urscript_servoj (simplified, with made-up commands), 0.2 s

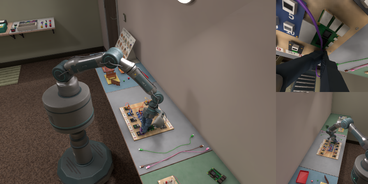R joints 60 63 73 -31 62 149, 243 -584 33, -51 -2 -86, -14 -98 11, 0. Torso joints 221. Base. Camera -438 -1294 1063, 54 60 -58, 73 -68 -3
servoj([1.0419, 1.1028, 1.2824, -0.5336, 1.0822, 2.6084])
rq_move(255)
set_torso([0.221])
set_base([0.000, 0.000, 0.0000])

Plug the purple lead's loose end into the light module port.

servoj([1.0377, 1.0918, 1.2736, -0.5250, 1.0964, 2.5998])
rq_move(218)
set_base([0.000, 0.000, 0.0001])
